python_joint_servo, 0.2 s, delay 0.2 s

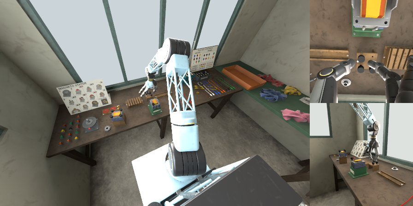R joints 21 51 16 87 -17 44 -86, 802 -147 120, 0 0 -100, 6 100 0, 36, tips 0 -30 176, 30 124 157, 0 29 178, -30 124 157. Torso joints 557. Camera 11 171 925, 59 -27 -76, -42 -91 0
arm.servo_j([0.375, 0.891, 0.272, 1.521, -0.304, 0.767, -1.495])
arm.gripper.move(0.036)
arm.move_thumb(0.000, -0.030, 0.176)
arm.move_index(0.030, 0.124, 0.157)
arm.move_middle(0.000, 0.029, 0.178)
arm.move_ring(-0.030, 0.124, 0.157)
torso.move(0.557)

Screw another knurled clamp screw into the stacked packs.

arm.servo_j([0.371, 0.913, 0.266, 1.518, -0.309, 0.748, -1.491])
arm.move_thumb(0.000, -0.031, 0.176)
arm.move_index(0.030, 0.124, 0.158)
arm.move_middle(0.000, 0.028, 0.178)
